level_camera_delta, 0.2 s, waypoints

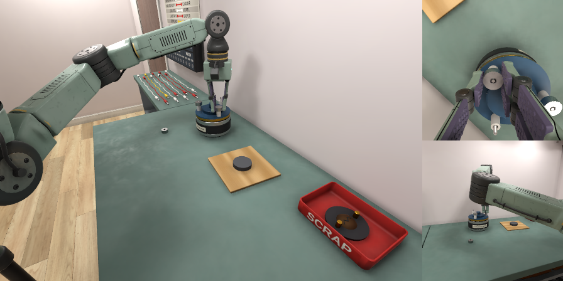R 16 278 662, 0 100 0, -99 0 16, 22. Base. Camera 403, -2 54 84, 100 4 0

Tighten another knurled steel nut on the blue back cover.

R500500500500487500489 B500500500
